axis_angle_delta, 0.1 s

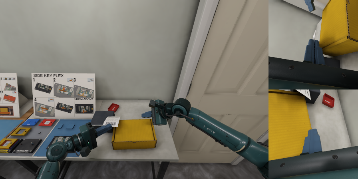R 514 -55 136, 41 63 -66, 85 0 53, 0. L 450 124 127, 63 -77 -13, -20 0 -98, 0. Base. Camera 118 0 569, 83 0 -56, 0 -100 0

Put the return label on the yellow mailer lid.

right position: 0.0 0.0 0.0; gripper: 0.0
left position: -1.3 -5.0 -0.1; rotation: -0.31 -0.09 0.95 0.8; gripper: 0.0
base: 0.0 0.0 0.0
